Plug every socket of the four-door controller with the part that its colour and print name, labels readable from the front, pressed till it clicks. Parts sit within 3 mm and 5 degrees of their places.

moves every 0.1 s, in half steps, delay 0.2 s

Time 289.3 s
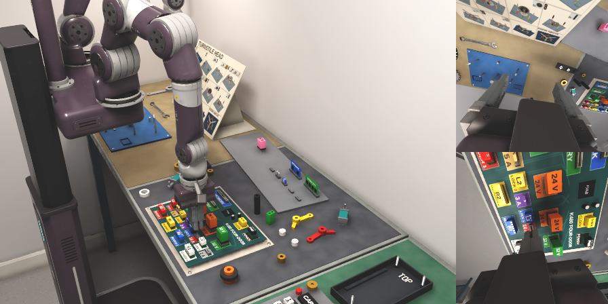C529 R465701513500600500590500544004e459575519 L444644675500600500550501413094e405532658

hold
hold
hold
hold
hold
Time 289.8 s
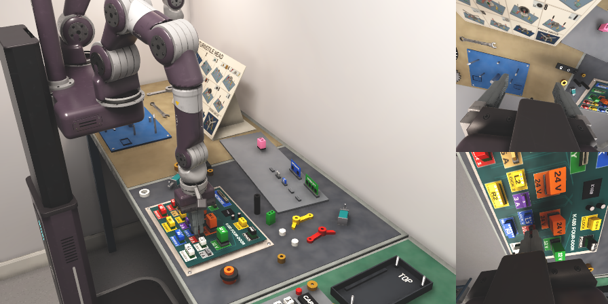C529 R465704513500600500590500544004e459578519 L444644675500600501550501413094e405532658

hold
R496502501
R496506501
R496508501
R498508501
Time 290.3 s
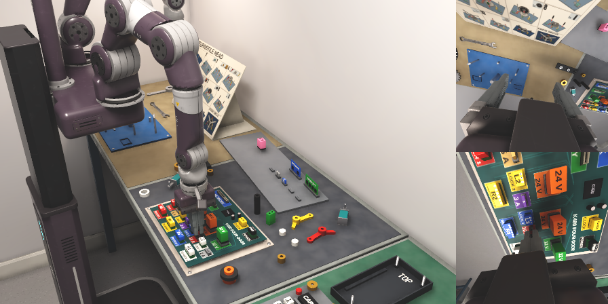C529 R465704513500600500590500544004e459578519 L444644675500600501550501413094e405532658

R498506501
hold
hold
R498510501
R498518501
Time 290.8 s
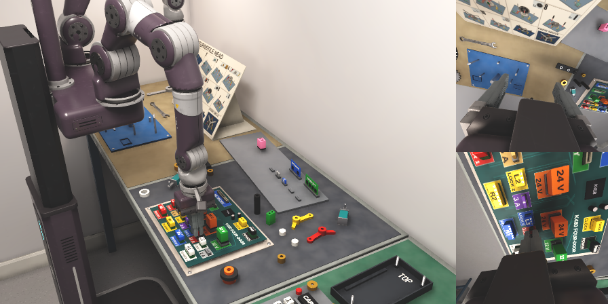C529 R465705513500600500590500544004e460579518 L444644675500600500550501413094e405532658

R498520501
R498522501e495524504 Le500500500
R498520501e494520505
Re497516500
R498510501
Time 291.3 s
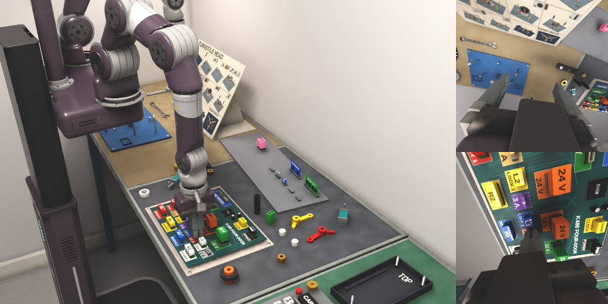C529 R465707513500600500590500544004e459581519 L444644675500600500550500413094e405532658

R498504501
R498500501
R498496501
R498494501
hold
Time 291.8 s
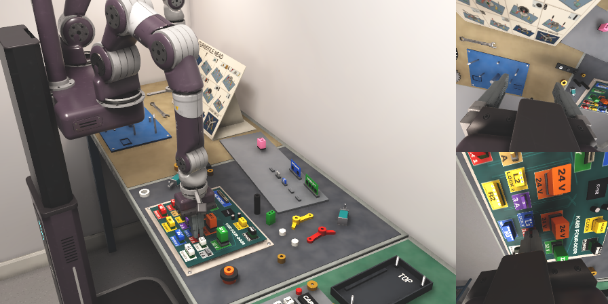C529 R465707513500600500590500544004e459581519 L444644675500600501550501413094e405532658

hold
R498496501500500500511e480502517 Le500498500
R498498501
hold
R498496501e490500507 Le500498500
R498484501e484488515
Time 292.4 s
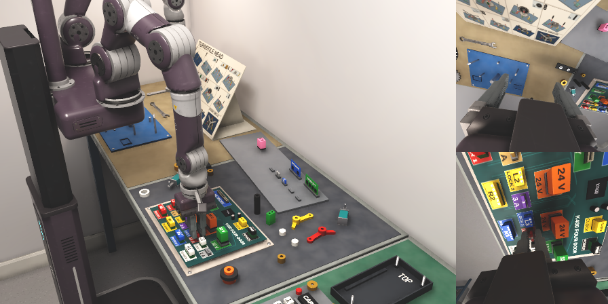C529 R465706513500600500590500544015e457581521 L444644675500600501550501413094e405532658

R500468503500500500503e482476519
R509450516
R524438532
R546452558502502499500
R564474582502504499500
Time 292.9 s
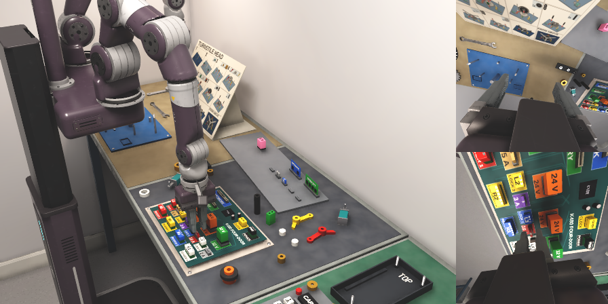C529 R466700514500600500590500544018e454575525 L444644675500600501550501413094e405531658

R577492597500504500500
R585498606500504500500
R587498610502504499500
R585498611503504498500
R584500612504504499500
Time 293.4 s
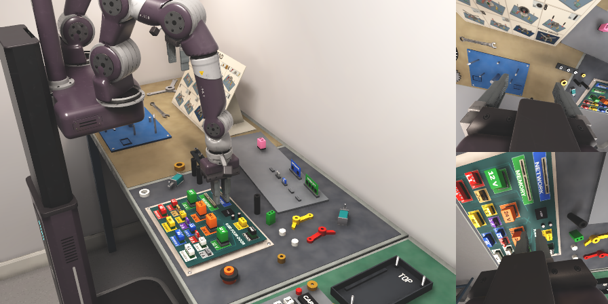C529 R486693538500600499591501541018e467571548 L444644675500600501550501413094e405531658

R584500612503504500500
R587500612502504499500
R585500611503504498500
R582500606503504498500
R577500600502504499500
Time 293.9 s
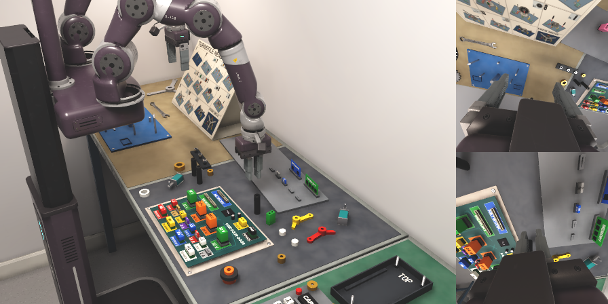C529 R508693565500600499593501538018e475575564 L444644675500600501550501413094e405531658

R559508578503504500500
R542518556
R520522530
R506522511
hold
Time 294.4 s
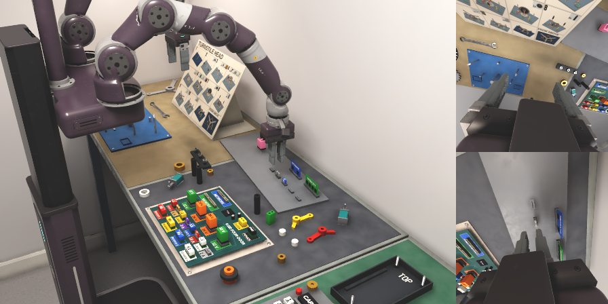C529 R526695587499600500594501534018e482586577 L444644675500600501550501413094e405531658

R497504500
hold
hold
R500510500
R499524498
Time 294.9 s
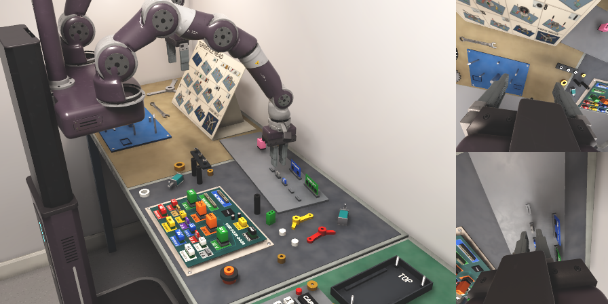C529 R527698589500600500594500534018e483589578 L444644675500600501550501413094e405531658

R499532498
R499532498
R497526500
R497518500
hold
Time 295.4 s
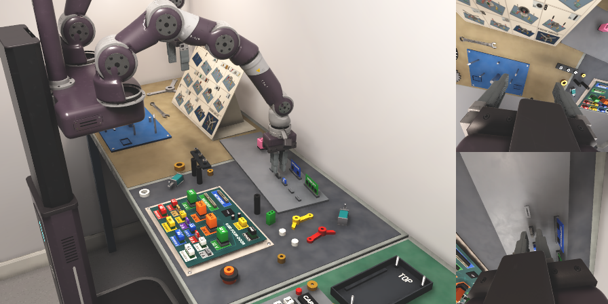C529 R527705589499600500594501534018e484595578 L444644675500600501550501413094e405531658

R497500500
R497498500499500498482
R497498500
hold
hold
